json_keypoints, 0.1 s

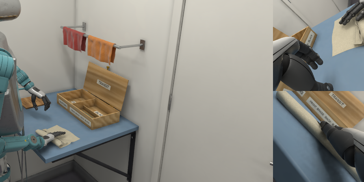R 293 12 763, 35 23 -91, 76 50 42, 30, tips 55 104 75, 27 144 97, 5 154 102. L 297 283 888, 11 -9 -99, -77 62 -14, 44, tips 15 -17 124, 21 -76 126, 4 -77 125. Base. Camera -52 -1382 1675, 49 80 -36, 87 -49 9
{"right": {"points": [250.9, -15.3, 871.3, 274.4, 0.0, 752.0, 312.3, 24.7, 773.1], "thumb": [55.3, 103.7, 74.5], "index": [26.9, 143.5, 96.8], "middle": [4.6, 153.5, 101.5]}, "left": {"points": [284.2, 293.4, 1006.6, 272.7, 302.8, 883.2, 322.2, 262.8, 892.3], "thumb": [14.9, -17.3, 124.4], "index": [21.0, -76.5, 125.6], "middle": [3.9, -76.6, 125.3]}, "base": [0.0, 0.0, 0.000]}

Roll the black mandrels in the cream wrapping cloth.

{"right": {"points": [249.9, -15.1, 867.3, 273.3, 0.1, 748.0, 311.3, 24.9, 769.1], "thumb": [55.0, 103.2, 74.6], "index": [26.6, 143.6, 96.3], "middle": [4.8, 153.0, 101.4]}, "left": {"points": [284.2, 293.4, 1006.5, 272.6, 302.9, 883.2, 322.5, 262.7, 892.3], "thumb": [14.9, -17.3, 124.7], "index": [20.9, -76.9, 125.6], "middle": [4.0, -77.0, 125.1]}, "base": [0.0, 0.0, -0.001]}
